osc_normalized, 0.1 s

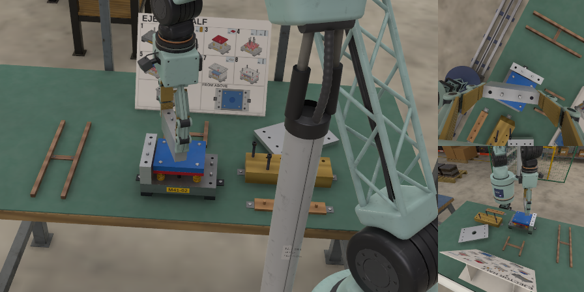R 514 433 206, 0 1 -100, 94 34 0, 140. Base. Camera -619 326 1069, 78 -1 -63, 3 -100 5

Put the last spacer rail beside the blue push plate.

[0.035, -0.102, -0.011, 0.005, -0.004, -0.110, -0.45, 0.000, 0.000, 0.000]
